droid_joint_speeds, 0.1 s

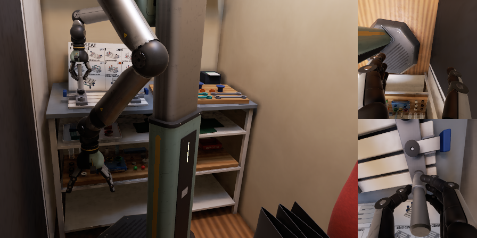R joints 64 21 -75 53 -79 -23 74, 615 -191 915, 0 -1 -100, 73 68 -1, 26, tips 0 -19 144, 23 14 145, 0 24 147, -23 15 145. L joints -49 2 0 97 0 -48 -131, 75 251 671, 0 2 -100, 66 75 1, 126, tips 0 76 145, 23 -74 147, 0 -74 147, -23 -74 147. Torso joints 905. Base. Camera -645 889 1301, 47 -81 -35, -85 -52 6

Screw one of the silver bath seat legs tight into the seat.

[0.10, -0.01, -0.28, 0.03, 0.08, 0.17, 2.29, 0.91, 0.000, 0.000, 0.000, 0.000, 0.000, 0.000, 0.000, 0.000, 0.000, 0.000, 0.000, 0.000, 0.01, 0.00, 0.00, -0.01, 0.00, 0.00, 0.00, 0.00, 0.000, 0.000, 0.000, 0.000, 0.000, 0.000, 0.000, 0.000, 0.000, 0.000, 0.000, 0.000, 0.003, 0.000, 0.000, 0.00]
